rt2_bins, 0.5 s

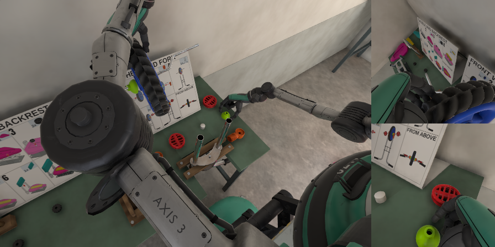R 496 -240 15, -11 45 -89, 97 24 0, 35, tips 16 12 125, 15 81 126, 7 44 75, -10 41 66, -22 39 59. L 576 133 462, 0 -22 -98, -15 -97 21, 44, tips 16 -17 125, 21 -76 126, 5 -76 125, -12 -75 122, -28 -71 109. Base. Camera 161 280 804, 42 -34 -84, -56 -83 5

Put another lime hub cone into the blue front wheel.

0 128 128 130 127 130 128 188 128 133 128 127 121 128 128 128 128 128 128 128 128 128 128 128 128 128 128 128 128 177 128 128 128 128 128 128 128 128 128 128 128 128 128 128 128 128 128 128
